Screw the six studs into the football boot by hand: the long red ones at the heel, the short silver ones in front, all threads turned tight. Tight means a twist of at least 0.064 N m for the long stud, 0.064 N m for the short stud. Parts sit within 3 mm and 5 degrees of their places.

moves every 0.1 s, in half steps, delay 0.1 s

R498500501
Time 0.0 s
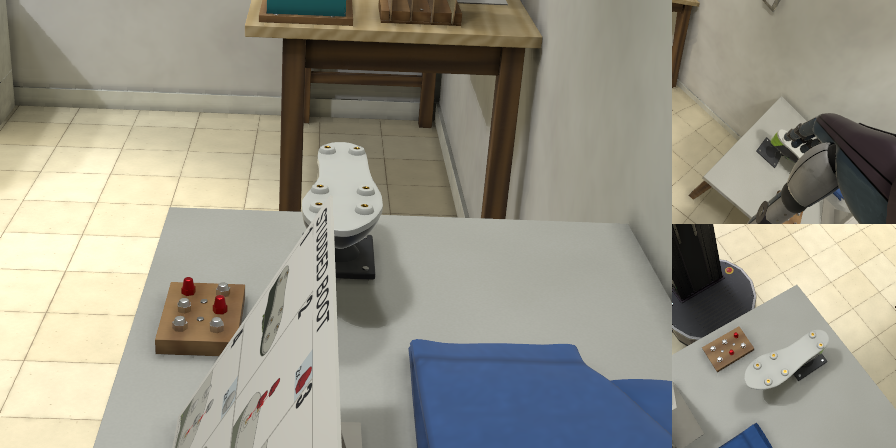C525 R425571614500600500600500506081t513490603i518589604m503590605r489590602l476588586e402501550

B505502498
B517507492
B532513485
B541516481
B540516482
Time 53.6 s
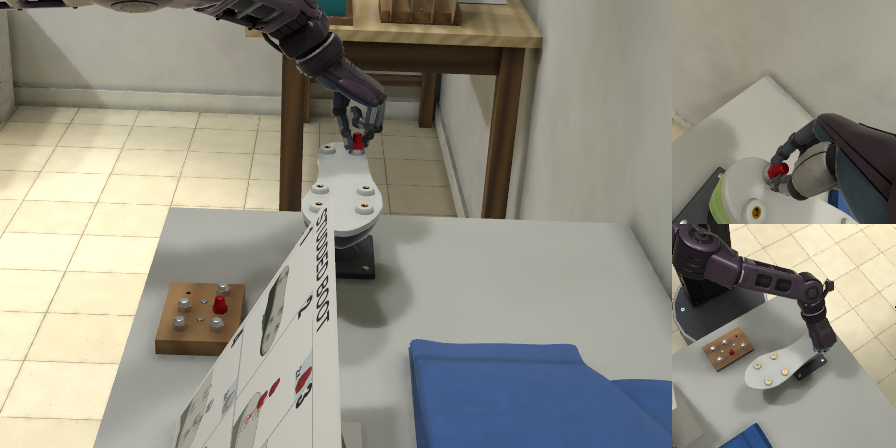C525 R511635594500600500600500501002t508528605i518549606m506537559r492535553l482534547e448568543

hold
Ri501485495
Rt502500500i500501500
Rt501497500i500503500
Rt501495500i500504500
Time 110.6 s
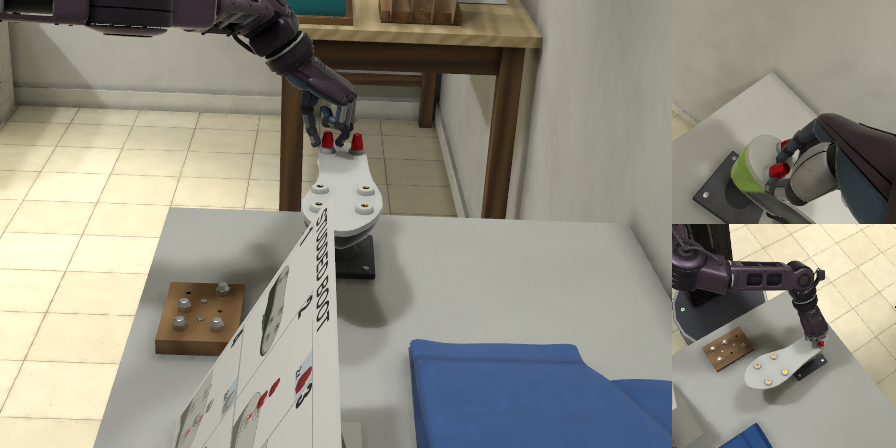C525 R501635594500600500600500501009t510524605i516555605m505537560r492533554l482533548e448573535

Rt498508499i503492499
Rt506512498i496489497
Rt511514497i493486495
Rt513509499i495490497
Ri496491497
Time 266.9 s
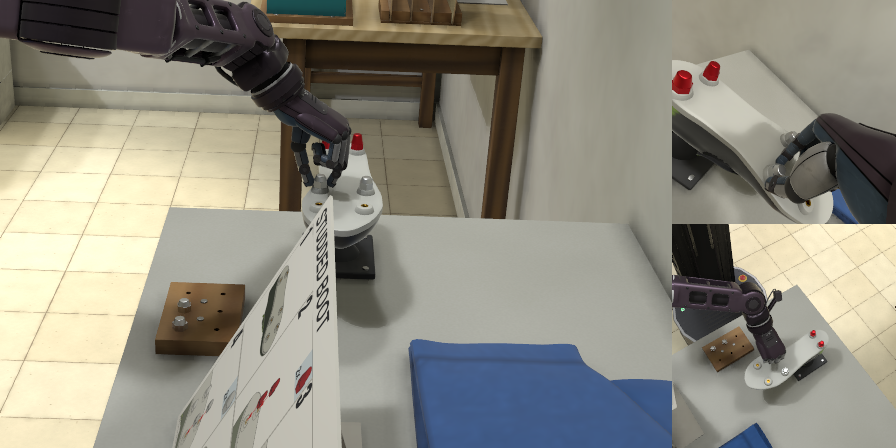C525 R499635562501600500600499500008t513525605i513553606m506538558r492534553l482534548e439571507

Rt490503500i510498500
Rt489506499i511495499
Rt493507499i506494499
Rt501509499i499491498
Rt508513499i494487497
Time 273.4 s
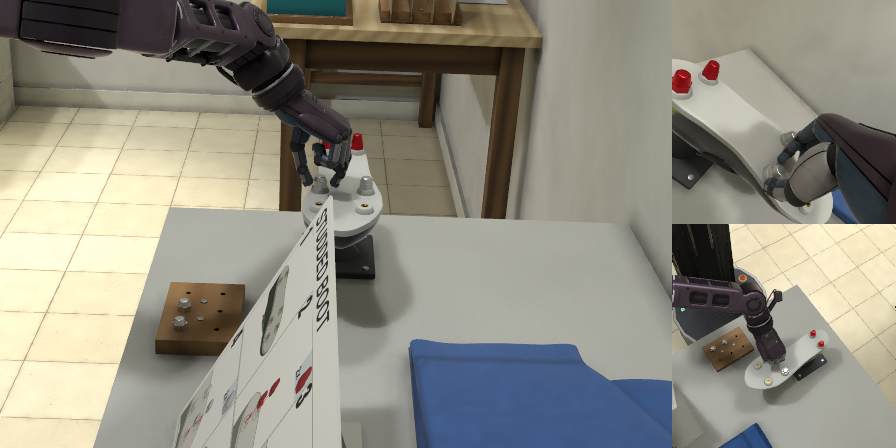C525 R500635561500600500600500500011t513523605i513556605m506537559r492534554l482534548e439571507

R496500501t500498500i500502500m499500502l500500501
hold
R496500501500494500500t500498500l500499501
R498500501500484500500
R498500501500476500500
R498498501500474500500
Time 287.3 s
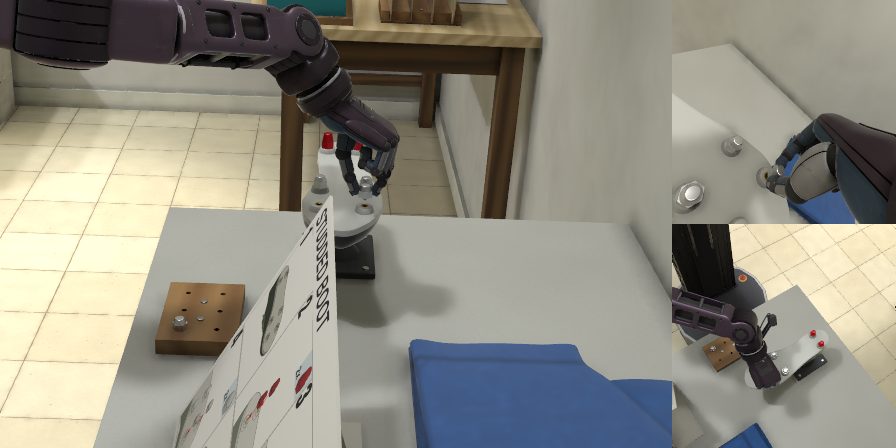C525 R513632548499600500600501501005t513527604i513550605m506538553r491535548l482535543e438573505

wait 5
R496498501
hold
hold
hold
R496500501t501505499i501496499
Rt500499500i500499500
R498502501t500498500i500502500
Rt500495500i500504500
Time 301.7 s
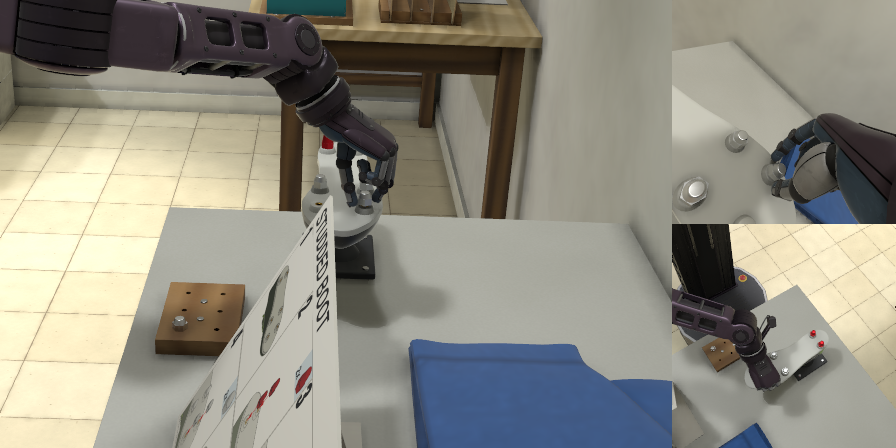C525 R512634548499600500600501501006t503526605i523553606m506537559r492534553l482533548e438574505

Rt508512498i495488497
Rt511514497i493486495
Rt512508499i495490497
Rt512508498
Rt511510497i497490496
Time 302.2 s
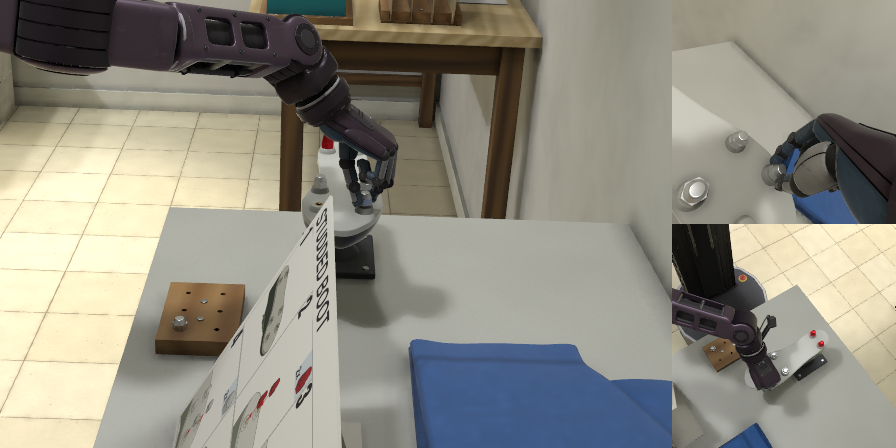C525 R512634548500600500600500501000t505531605i520548606m506537559r492534553l482533548e438574505

Rt511511496i497488495
Rt510512495
Rt509514495i497487494
Ri498486494
Rt508515494
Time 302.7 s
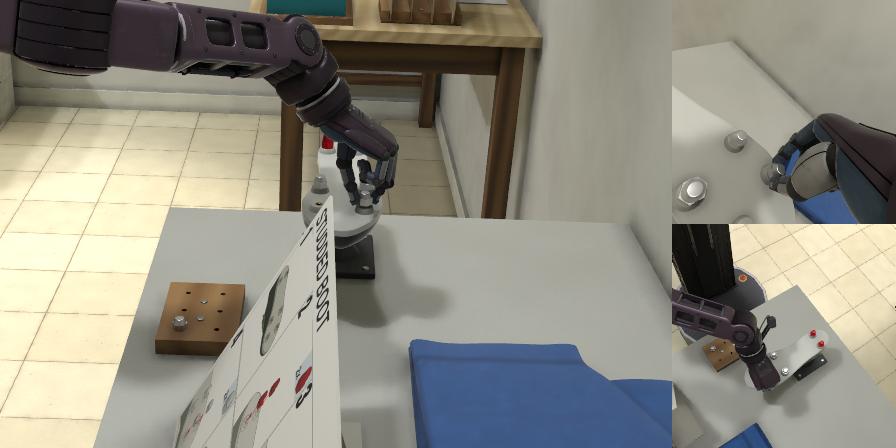C525 R513634548500600500600500501003t510528605i516550606m506537559r492534553l482533548e438574505

Ri501485495
Rt502499500i498501500
Rt501496500i498504500
Rt501495500i499504500
Rt497497500i502503500
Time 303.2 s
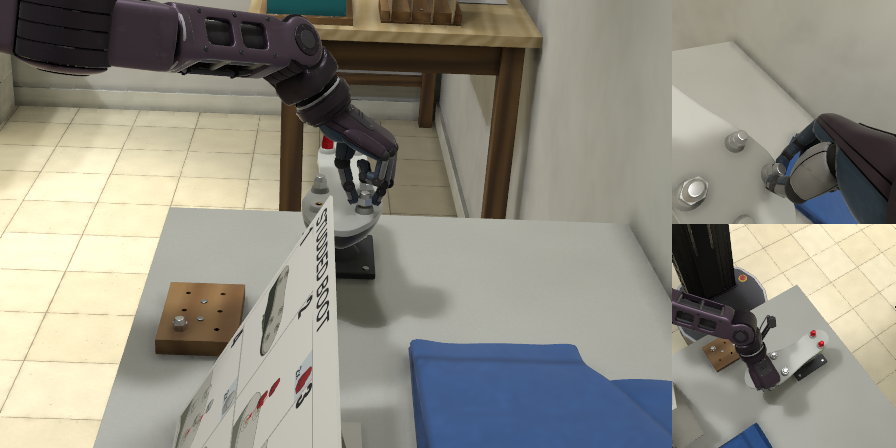C525 R512634548499600500600500501007t513526605i513553606m506537559r492534553l482533548e438574505

Rt492500500i507500500
Rt488504500i510497500
Rt490506500i510495500
Rt496508499i504493499
Rt505511499i498489498
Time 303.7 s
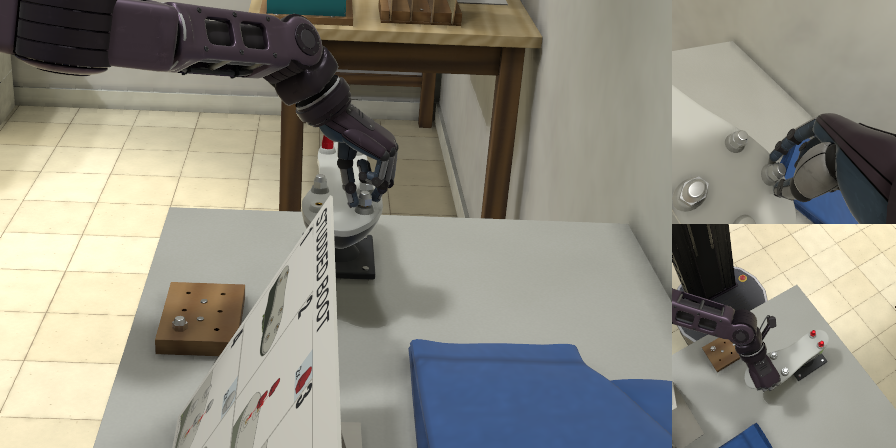C525 R512634548499600500600501501004t501527605i524551606m506537559r492534553l482533548e438574505

Rt511514497i494485495
Rt513509499i495489497
Rt512508498i495490496
hold
Rt511510497i495489495
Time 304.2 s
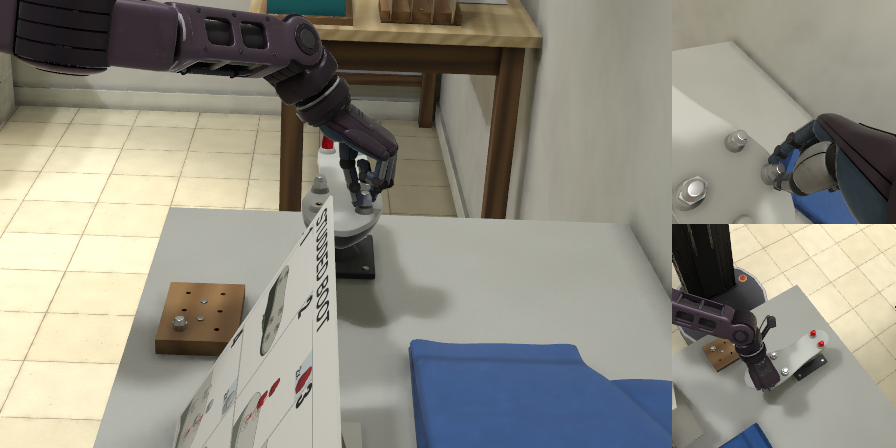C525 R512634548500600500600500501000t506531605i521548606m506537559r492534553l482533548e438574505

Rt511512496
Rt510513495i496488494
hold
Rt508515494i498486494
Rt507515494i500485495
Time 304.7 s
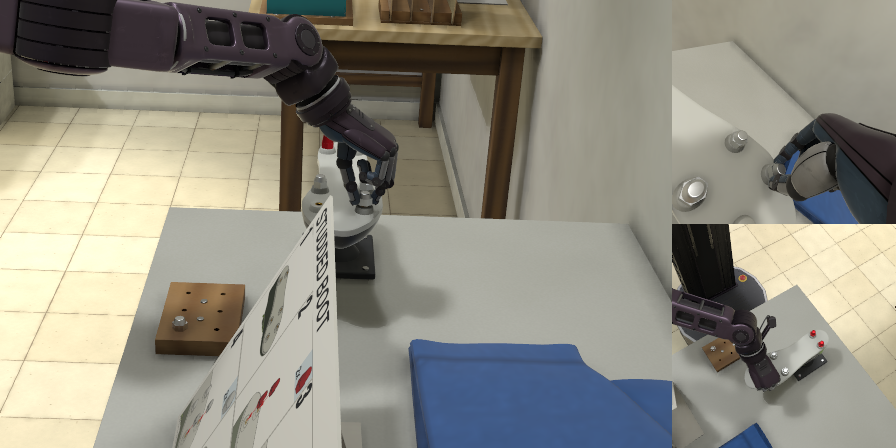C525 R513634548499600500600501501003t511528605i515550606m506537559r492534553l482533548e438574505

Rt503500499i499500500
Rt502497499i500503500
Rt501495500i500504500
Rt499497500i501503500
Rt493499500i505501500
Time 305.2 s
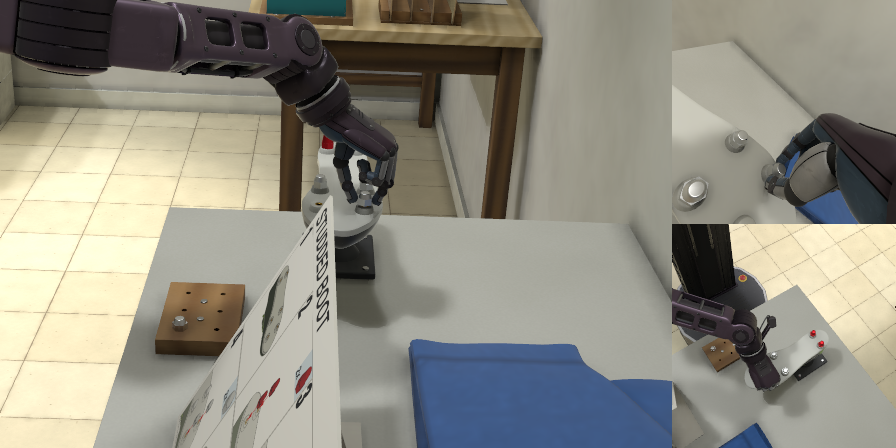C525 R512634548499600500600501501008t514524604i513554606m506537559r492534553l482533548e438574505

Rt489502500i509498500
Rt488505500i510495500
Rt493507500i506494499
Rt502510499i500491498
Rt509513498i495487496
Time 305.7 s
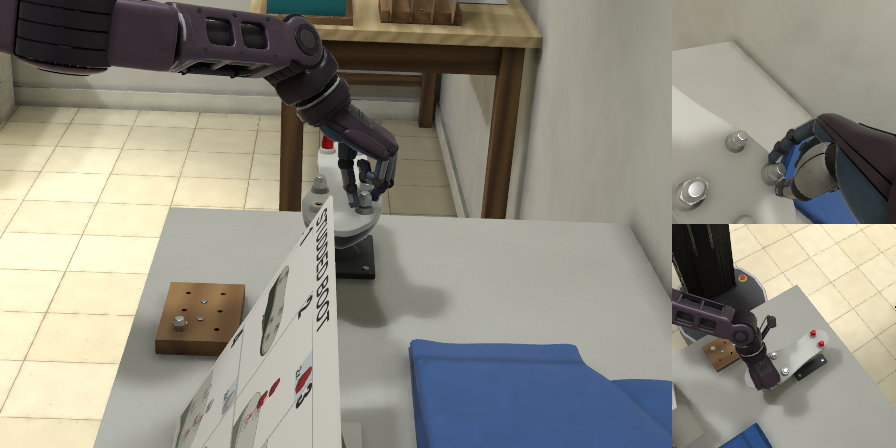C525 R512634548499600500600501501002t501529604i524550606m506537559r492534553l482533548e438574505

Rt511513497i494486495
Rt512508499i495490497
Rt512508498
Rt512509498i496490496
Rt511511496
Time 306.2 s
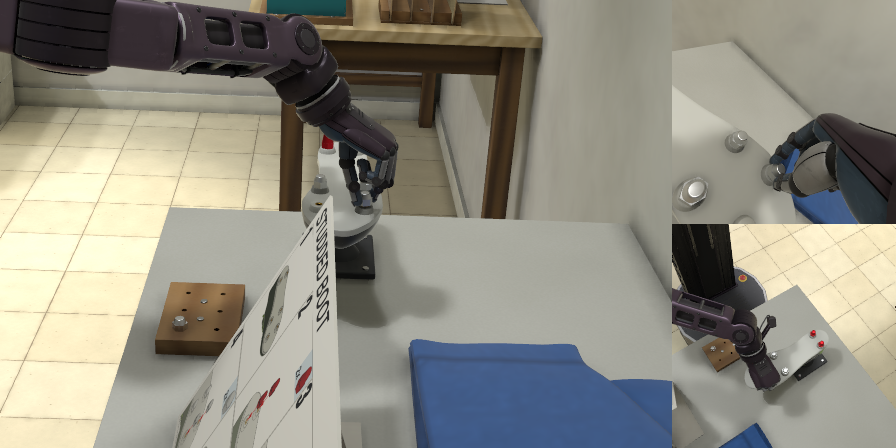C525 R512634548500600500600500501000t506530605i520548606m506537559r492534553l482533548e438574505

Ri497487494
Rt509514494
Rt509515494i498486494
hold
hold
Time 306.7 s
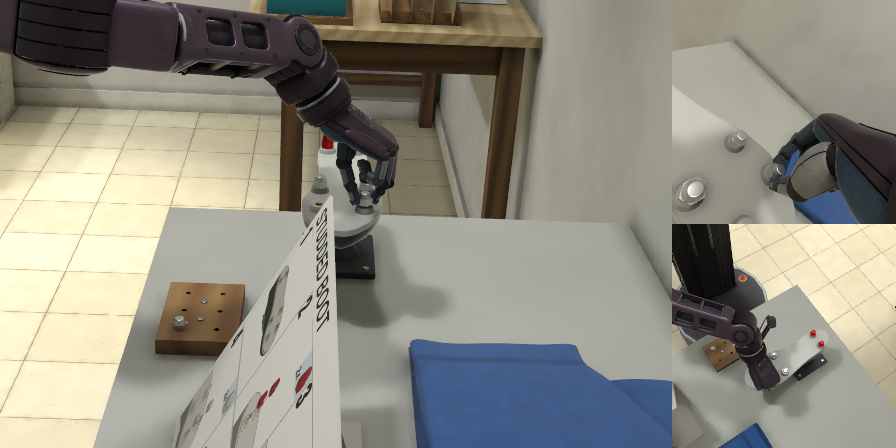C525 R513634548500600500600500501003t510528604i515550606m506537559r492534553l482533548e438574505

Rt502498500i498502500
Rt502495500i499505500
Rt501496500
Rt497497500i503502500
R498500501t491501500i508499500
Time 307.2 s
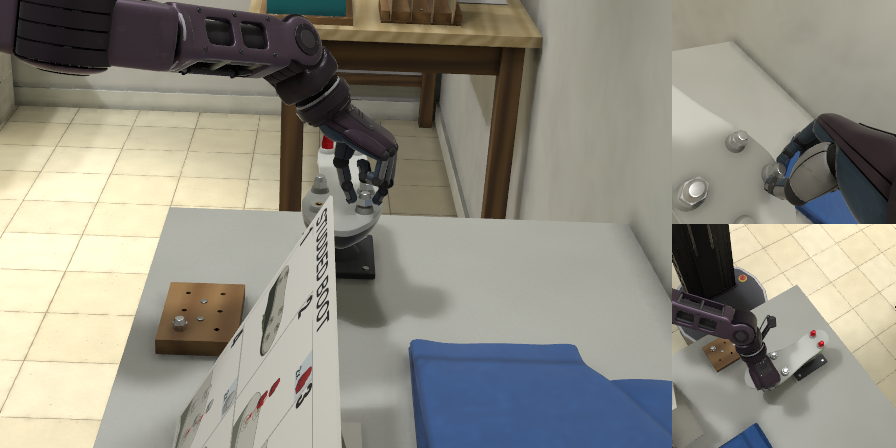C525 R512634548499600500600501501009t513524605i513555606m506537559r492534553l482533548e438574505

Rt488504500i511496500
Rt490506500i508494500
Rt498508499i502492499
Rt506512498i496488497
Rt511514497i494486495
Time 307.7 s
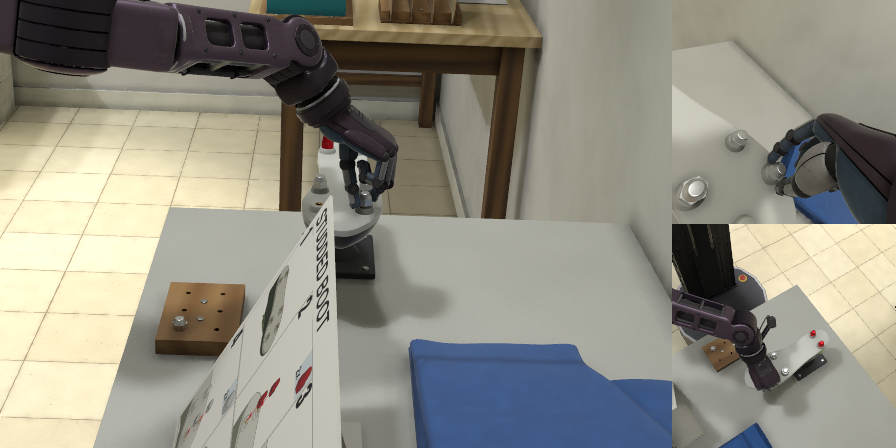C525 R512634548499600500600501501000t502530604i523548606m506537559r492534553l482533548e438574505

Rt512508499i495490497
Rt512508498
Ri496490496
Rt511510497i496488495
Rt510512496
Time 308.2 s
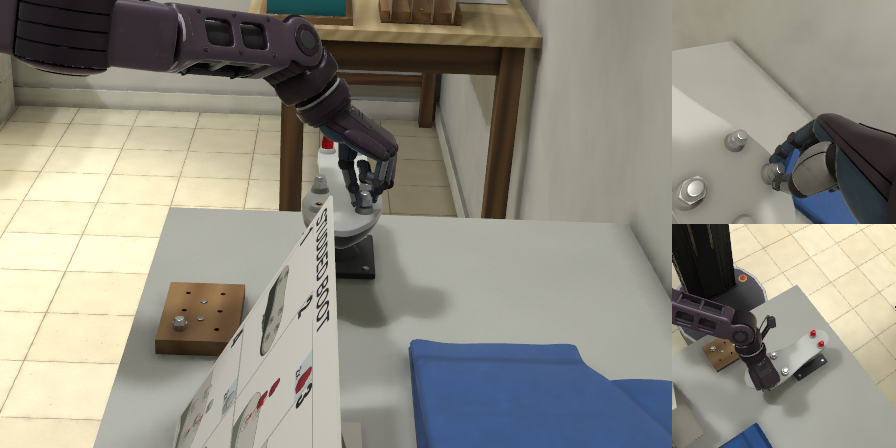C525 R513634548500600500600500501000t507530605i520548606m506537559r492534553l482533548e438574505

Rt510513495i496487494
hold
Rt509515494i497486494
hold
Rt503499500i498501500
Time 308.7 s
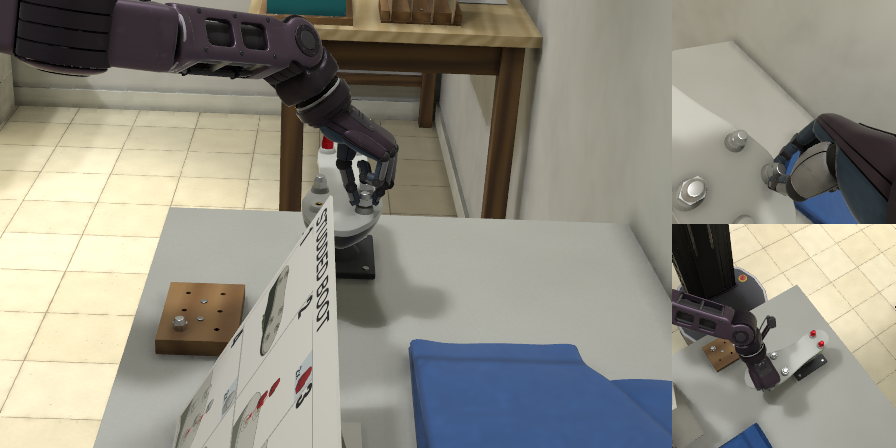C525 R513634548499600500600500501003t512528605i514551606m506537559r492534553l482533548e438574505

Rt501497500i499503500
Rt500495500i499504500
Rt498497499i502503499
Rt493499500i506501500
Rt489503500i510498500
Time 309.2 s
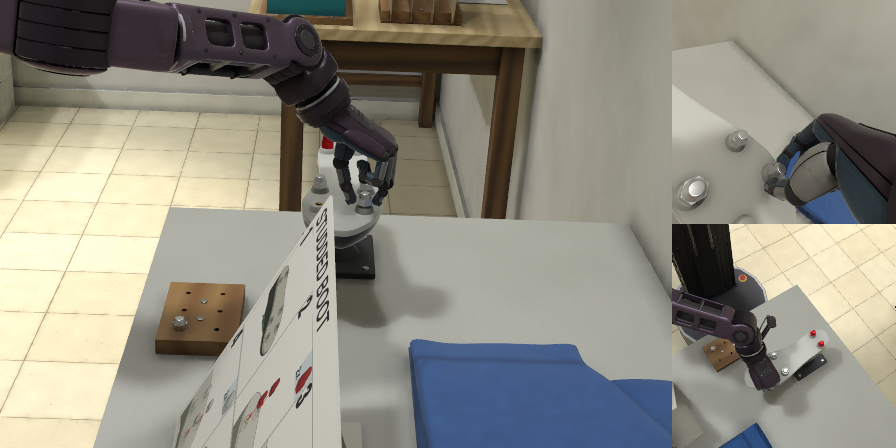C525 R512634548499600500600501501010t512524604i514555606m506537559r492534553l482533548e438574505

Rt489505500i510495500
Rt495507499i506493499
Rt503510499i499490498
Rt510513498i494486496
Rt511513498i494486496
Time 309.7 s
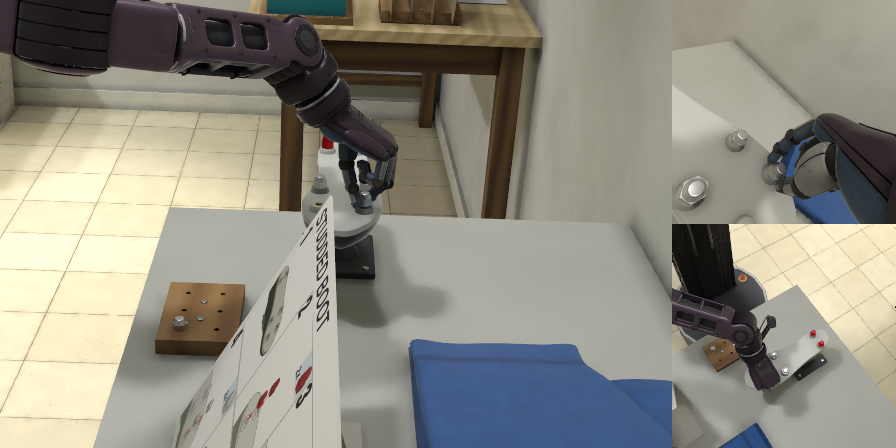C525 R512634548499600500600501501000t503531604i523547605m506537559r492534553l482533548e438574505

Rt511508499i495490497
Rt511508498
Rt512509497i495490495
Rt511511496
Rt511513495i496488494
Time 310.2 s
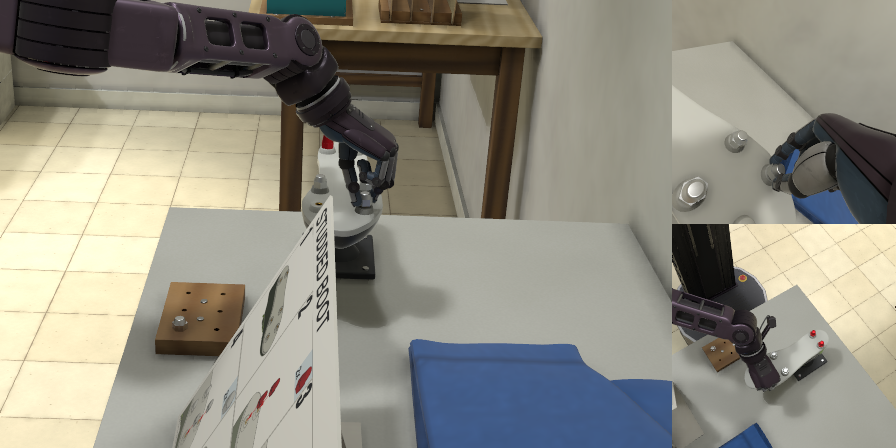C525 R513634548500600500600500501001t507529605i520548606m506537559r492534553l482533548e438574505

hold
hold
Rt507515494i499485495
hold
Rt502498500i498502500
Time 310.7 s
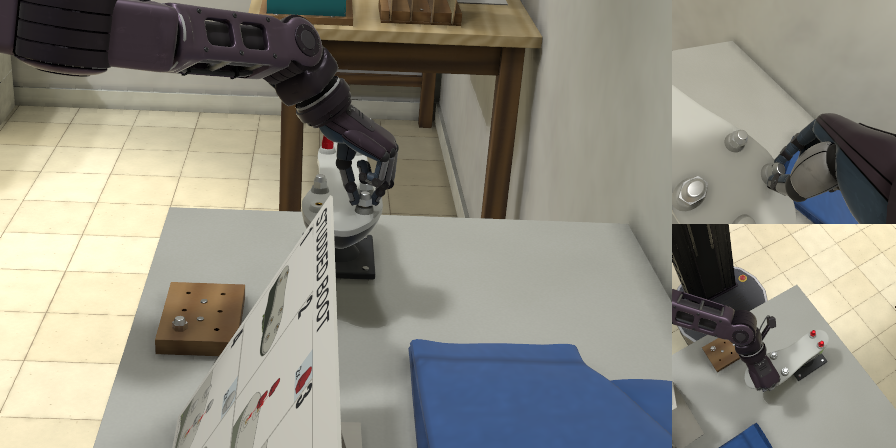C525 R513634548499600500600501501003t512528605i514551606m506537559r492534553l482533548e438574505

Rt501495500i500505500
Rt499495500
Rt495498500i504502500
Rt490501500i509498500
Rt488505500i511495500
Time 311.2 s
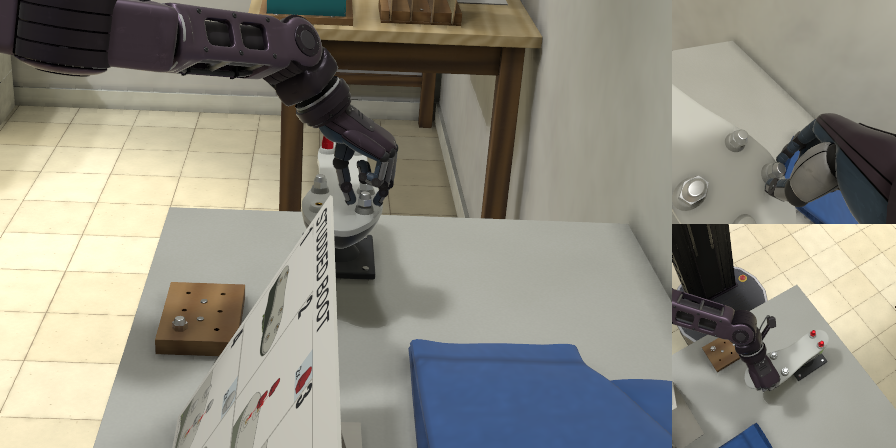C525 R512634548499600500600501501010t511523605i515555606m506537559r492534553l482533548e438574505

Rt492507499i508494499
Rt500509499i501492498
Rt508512498i495488497
Rt511514498i493486496
Rt512508499i495490497
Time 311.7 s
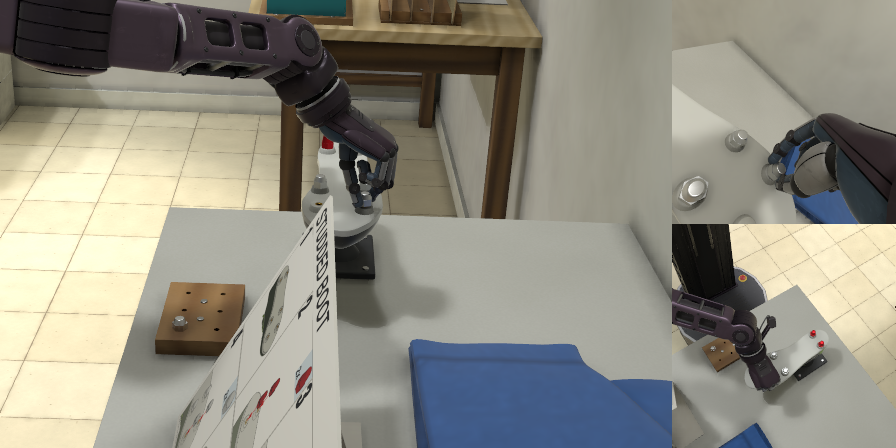C525 R512634548499600500600501501000t504532604i522547606m506537559r492534553l482533548e438574505

hold
Rt512509497
Rt511511496i497489495
Rt510512495i496488494
Rt510513495i496487494
